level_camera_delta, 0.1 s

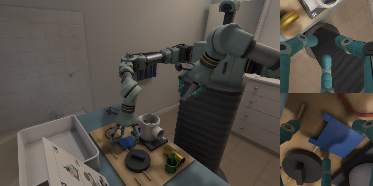R -64 479 554, -14 99 -8, 76 16 63, 91, tips 0 -54 147, 46 27 147, -46 27 147. L 188 241 550, -26 90 34, -55 -43 72, 34, tips 0 25 147, 22 -12 146, -22 -12 146. Base. Camera 525, 1 40 92, 100 -3 0

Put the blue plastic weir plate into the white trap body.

R501511500500500500501t500500500i500500500m500500500 L500500500500500500501t500501500i500500500m500500500 B500500500
